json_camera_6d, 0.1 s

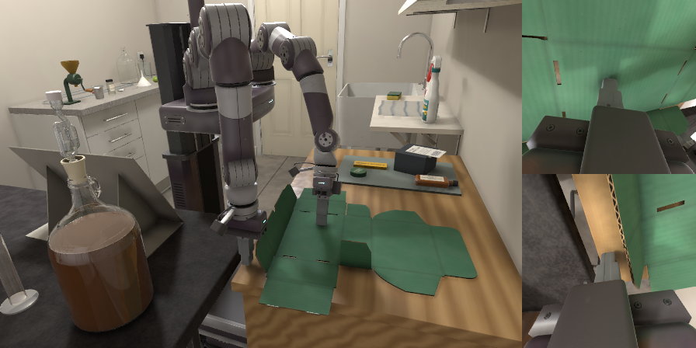R -33 198 803, 5 92 39, 93 10 -36, 0. L 169 130 948, -7 100 4, -32 2 -95, 0. Base. Camera 519, -5 -92 -40
{"right": {"position": [-0.033, 0.198, 0.803], "rotation": [0.367, -0.385, 0.847, 0.929, 0.100, -0.357], "gripper": 0.000}, "left": {"position": [0.169, 0.130, 0.948], "rotation": [0.945, 0.078, -0.319, -0.321, 0.018, -0.947], "gripper": 0.000}, "base": [0.000, 0.000, 0.000]}

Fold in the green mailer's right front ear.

{"right": {"position": [-0.024, 0.200, 0.801], "rotation": [0.496, -0.365, 0.788, 0.866, 0.146, -0.477], "gripper": 0.000}, "left": {"position": [0.167, 0.135, 0.952], "rotation": [0.944, 0.085, -0.319, -0.322, 0.023, -0.947], "gripper": 0.000}, "base": [0.000, 0.000, 0.000]}
